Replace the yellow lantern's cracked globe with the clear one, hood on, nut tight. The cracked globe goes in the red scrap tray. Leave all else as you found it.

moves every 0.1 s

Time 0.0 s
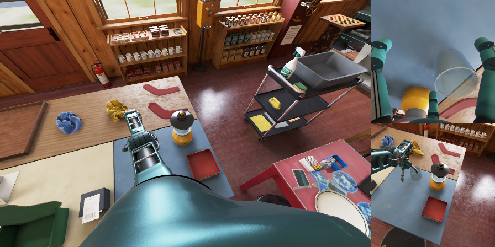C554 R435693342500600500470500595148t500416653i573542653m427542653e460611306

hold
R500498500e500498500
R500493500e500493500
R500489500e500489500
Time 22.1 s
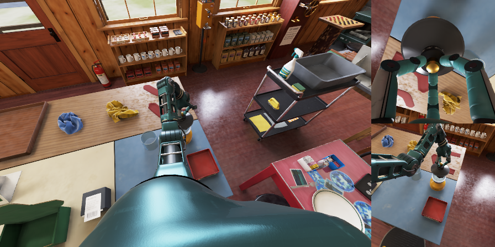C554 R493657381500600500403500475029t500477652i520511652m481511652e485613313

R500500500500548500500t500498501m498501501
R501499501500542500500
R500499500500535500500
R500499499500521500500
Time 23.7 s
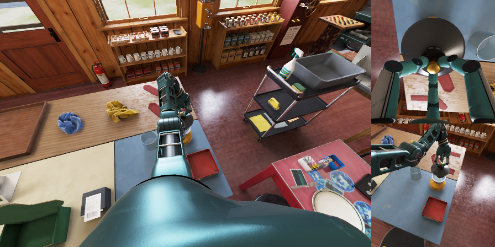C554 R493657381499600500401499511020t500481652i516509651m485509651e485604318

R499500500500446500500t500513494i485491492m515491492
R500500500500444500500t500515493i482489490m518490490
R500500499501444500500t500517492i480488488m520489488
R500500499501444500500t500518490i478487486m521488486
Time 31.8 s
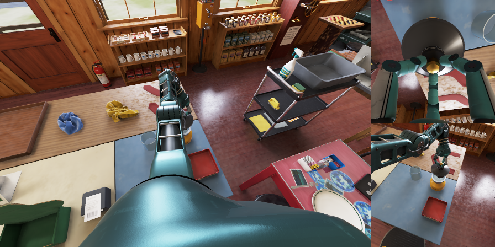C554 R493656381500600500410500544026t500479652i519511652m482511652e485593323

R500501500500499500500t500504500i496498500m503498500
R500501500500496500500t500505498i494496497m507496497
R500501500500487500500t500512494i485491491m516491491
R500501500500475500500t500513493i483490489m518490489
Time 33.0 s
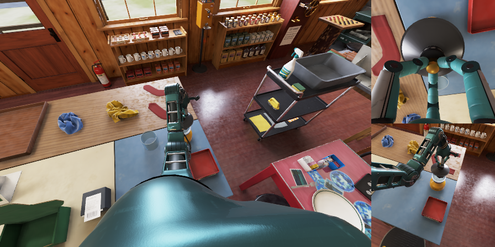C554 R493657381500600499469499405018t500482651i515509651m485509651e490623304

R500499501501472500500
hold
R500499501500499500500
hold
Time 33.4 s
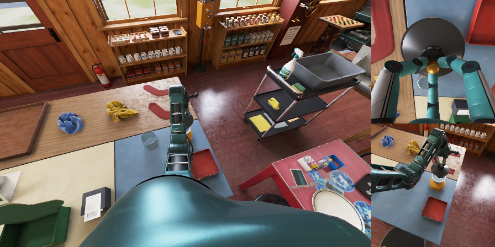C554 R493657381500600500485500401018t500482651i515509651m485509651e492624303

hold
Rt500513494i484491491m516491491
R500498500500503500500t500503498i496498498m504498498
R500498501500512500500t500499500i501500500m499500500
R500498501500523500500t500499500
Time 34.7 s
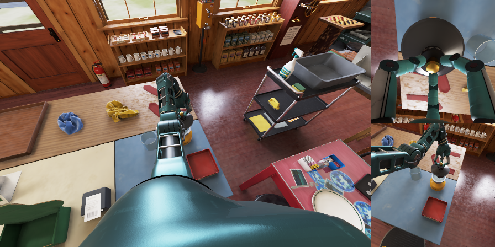C554 R493656381500600500401500513031t500476651i521512652m480512652e484604318

R500500500500535500500m498501501
R501500499500520500500t500499501i501501501
hold
hold
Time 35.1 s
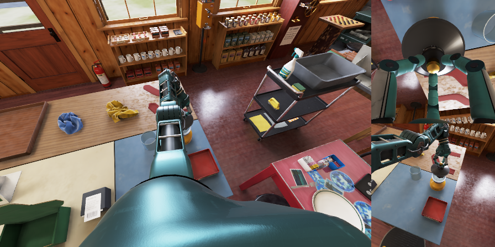C554 R493656381500600500410500544034t500474652i522513653m478513652e485594323

hold
Rt500504500i496498500m503498500
Rt500505500i495497500m504498500
R500501500500499500500t500505500i495497500m504497500
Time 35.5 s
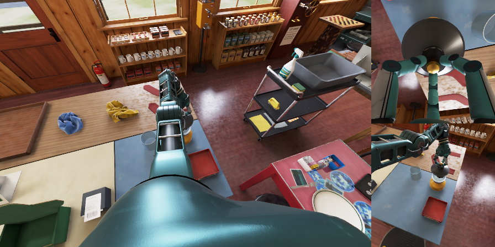C554 R493656381500600500410500544029t500478653i520511653m480512653e485594323

R500501500500497500500t500501500i499499500m501499500
R499501500500489500500t500508497i490494496m509495496
R499500500500478500500t500502500i498499500m502499500
R500500500500463500500t500505498i494497497m505497498
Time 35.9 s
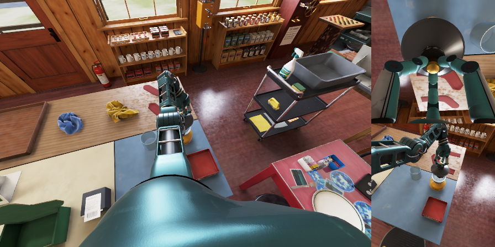C554 R493657381500600500402500521022t500480653i516510653m483510652e485600320

R500500500500451500500t500510496i487492493m513493494
R500501499500446500500t500514493i482490489m517490490
R500500499500444500500t500513494i484491491m515491492
R501500499501444500500t500511495i486492492m513493493
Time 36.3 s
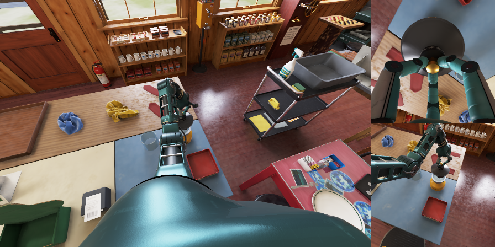C554 R493657381499600499412499452019t500481652i515509652m485509651e486616310

R501500500501444500500m512493493
R501500500500445500500i487492493
R501500500500449500500
R501500500501468500500
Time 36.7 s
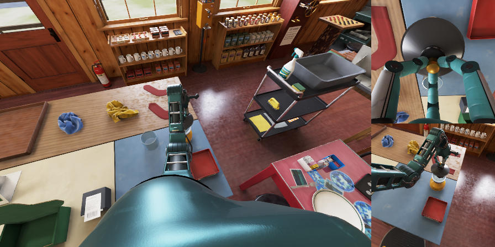C554 R493657381500600500480500402019t500482652i515509652m484509651e492624303

R501500501501488500500
hold
Ri486491492
Rt500508496i489493494m510494495
R500499501t500503499i496498499m503498499
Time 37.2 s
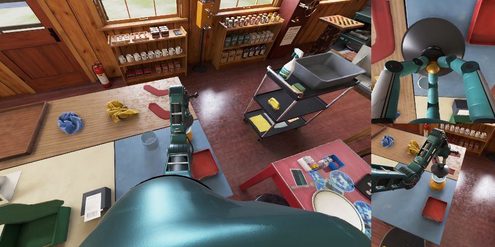C554 R493657381500600501485501401019t500482652i515509652m484509651e493625303

R500499500499502501500t500499500i501500500m499500500
R500499500499511500500t500499500i501501500
R500499500500523500500t500498500i501501500m499501500
R500499500500538500500t500498500i502501500m498501500
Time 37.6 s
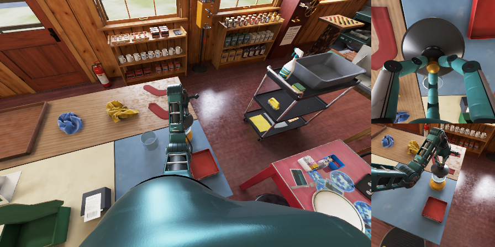C554 R493656381500600500468500405024t500479652i517510652m483510652e491624303

R500500500499550500500t500497499i502501499m497501499
R499500500500555500500
R499500500500555499500t500498500i502501500m499501500
R500500501499555499500i502501501m499501501
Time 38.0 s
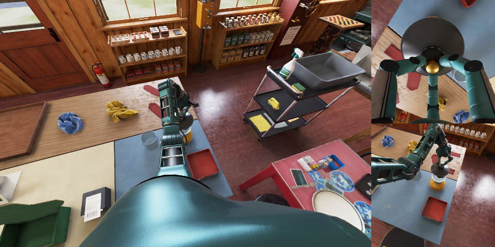C554 R493657381499600500411499455029t500476652i519511652m480511651e486616310

R500499501500554499500
R500499500500549499500
R500500500500543500500m499500500
R500499500500535500500
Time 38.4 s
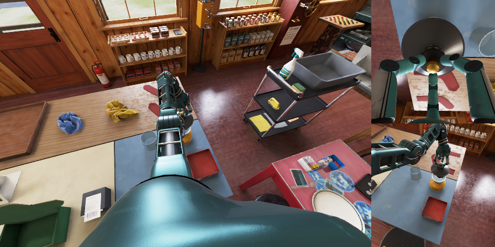C554 R493656381500600500404500527031t500476652i520512653m479512652e485600320

R500499500500520500500
hold
hold
hold
Rt500503500i496498500m503499500
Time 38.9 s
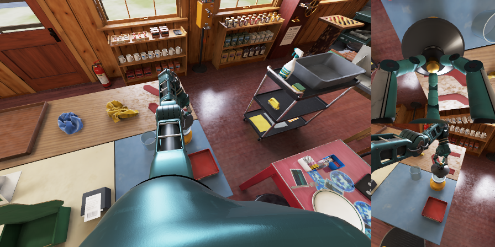C554 R493656381500600500410500544032t500476652i520512653m479512652e485593324

R500501500t500504500m503498500
R501501500500499500500t500504501i496498500m503498501
R500501500500497500500t500504501m504498501
R500501500500489500500t500505498i492495496m507496497
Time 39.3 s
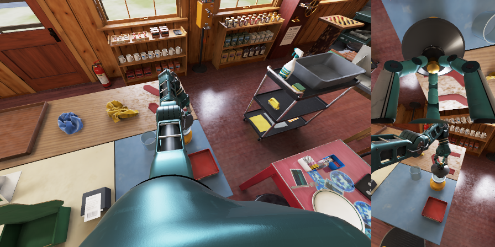C554 R493657381500600500409500542024t500480653i517510653m482510653e485594323

R500501500500478500500t500510494i484491491m514492492
R499501500500463500500t500507496i489494495m508496495
R499500500500451500500i490494495
R500500500500446500500t500509496i487493493m510495495
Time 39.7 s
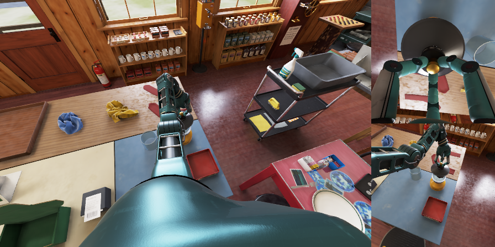C554 R493657381500600500400500492020t500481652i516509652m484509651e485609315

R500500500500444500500t500512494i484490490m513492492
R500500500501444500500t500514493i481489489m516491490
R500500500501445500500t500516492i479488487m519489489
R500499500500445500500t500517491i477487485m520488487
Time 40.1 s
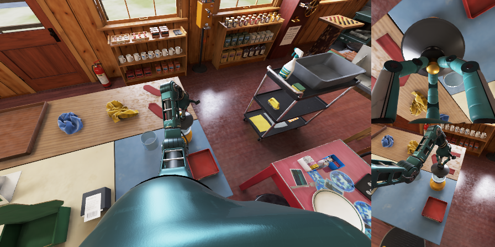C554 R493657381500600500431500427019t500481651i515509651m485509651e488621305

R500499500500448500500
R500499500501467500500t500517491i477486485
Ri476486484
Rt500515492i479487487m518490489
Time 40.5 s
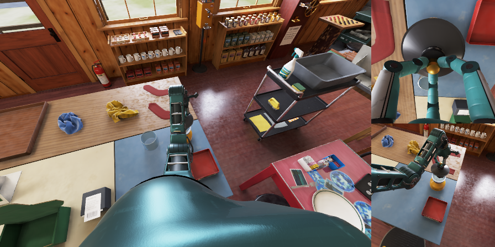C554 R493657381500600500485500401019t500482651i515509651m485509651e492624303

R500499500500500501500t500512494i483490490m514492492
hold
hold
Rt500509496i487492493m511494494
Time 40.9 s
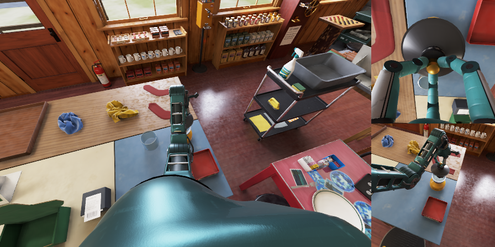C554 R493657381500600500485500401019t500482651i515509651m485509651e493624303

R500498500500502500500t500503499i495497498m504498498
R500498500500511500500t500499500i501500500m499500500
R499498500500523500500t500499500i501501500
R499498500500538500500t500498500i501501500m499501500
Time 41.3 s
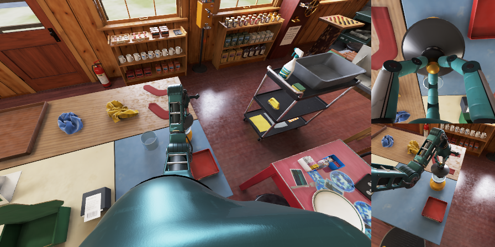C554 R493656381500600500468500405023t500480652i517510652m483510652e491624303

R499500499499549500500i501501499m499501499
R499500500499554499500t500497499i502501499m498501499
R500500500499556499500t500499500
R500500500500556499500t500499500i503502500m498501500
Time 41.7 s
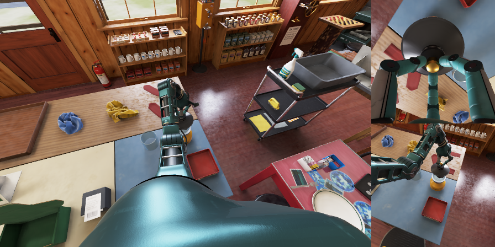C554 R493656381499600500411499455028t500477651i519511651m481511651e486616310

R501501500500555499500t500498501i503501501m498501501
R500500500500549500500m498501502
R500499501500543500500t500498501
R500499500500535500500m499501501
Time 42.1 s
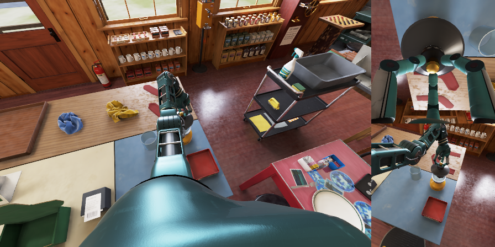C554 R493656381500600501402500520032t500476652i521512652m479512652e485600320

R501499499499519500500t500499500
R501500499499506500500
R500500500
Ri501501500
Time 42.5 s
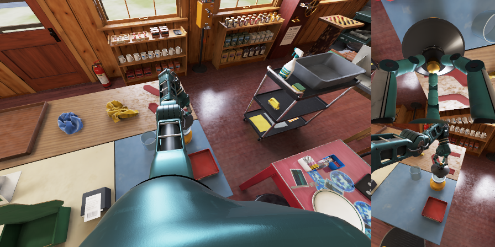C554 R493656381500600500410500544033t500475652i521512652m478512653e485593324

hold
Rt500503500i497498500m504498500
Rt500504500m505497500
R500501500500499500500t500504500i496498500
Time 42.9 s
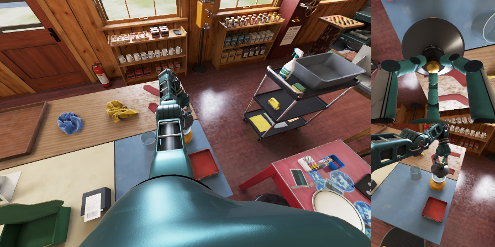C554 R493656381500600500410500544027t500478652i519511652m482511653e485593324

Rt500504500i496498500m503498500
R500501500500496500500t500504499i495497498m506497498
R500501500500487500500t500512494i484491491m517490490
R500501500500475500500t500513493i483490490m518490489
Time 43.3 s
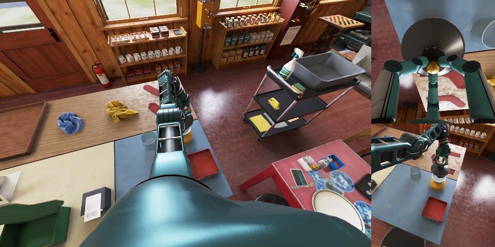C554 R493657381500600500405500530020t500482651i516509651m485509652e485596322

R499500500500460500500t500512494
R499499500501450500500t500514493i480489489m520488488
R500499500501445500500t500518491i476486485m524486484
R500500500500444500500t500520489i475485483m526485482
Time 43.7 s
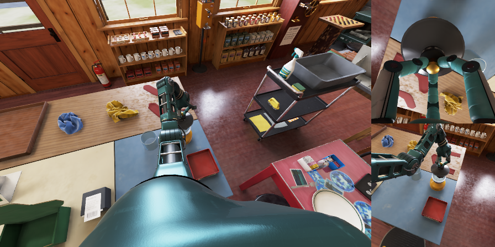C554 R493657381500600500410500457019t500482651i516509651m485508651e485614312

R500500500500445500500t500519490i476486484m525485483
R500499500500445500500
R500499500501444500500
R500499500501451500500
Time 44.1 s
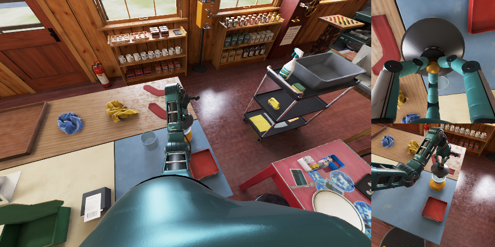C554 R493657381500600500470500405019t500482651i516509651m485508651e490623304

R500499500501472500500
Rt500518491i477486485m524486484
hold
hold
Rt500512494i484491491m516490490
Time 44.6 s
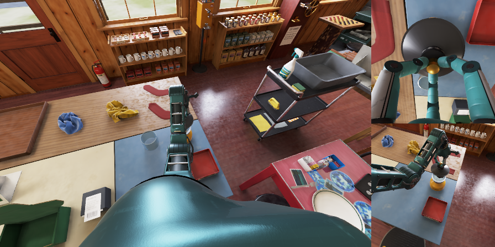C554 R493657381500600500485500401019t500482651i516509651m485509651e493625303

R500499500500502500500t500503499i496498499m504498499
R500498500500511500500t500499500i501500500m499500500
R500498500500523500500t500499500i501501500m499500500
R499499500499538500500t500499499i501501499m499501499
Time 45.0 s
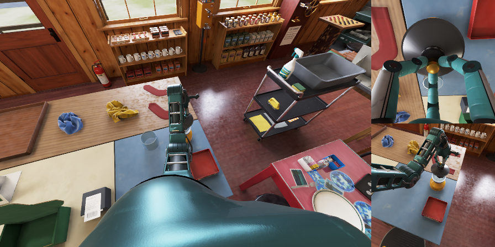C554 R493656381500600500473500404023t500480652i517510652m483510652e491624303

R499500500499549500500t500498499i501501499m499501499
R500500500500554500500t500498499i502501499
R500500500500556499500t500498500i501501500
R499500500500556499500m498501500
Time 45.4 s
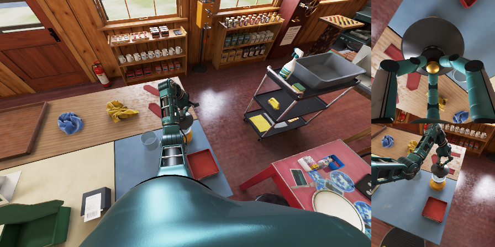C554 R493656381499600500411499455027t500478651i519511651m482510651e486616310

R500500501500554499500t500499501i501501501m497502501
R500500501500548500500t500499501i502501501
R500499501500543500500t500498501i502501501m498501501
R500499500500535500500
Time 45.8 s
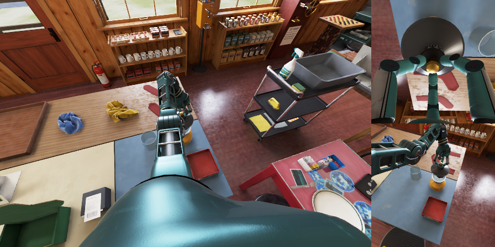C554 R493656381500600500402500520031t500476652i520512652m479512652e485600320

R501499499500520500500m499501500
hold
hold
hold
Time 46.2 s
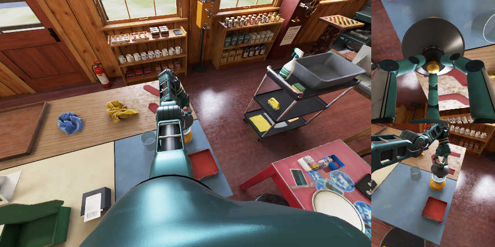C554 R493656381500600500410500544033t500475652i521512652m478513652e485594323

Rt500503500i497499500m503498500
Rt500504500i497498500m504498500
R500501500t500504500i496498500m504498500
R500502500500497500500t500504500i496498500m504498500
R500501500500489500500t500507498i491495496m509495496
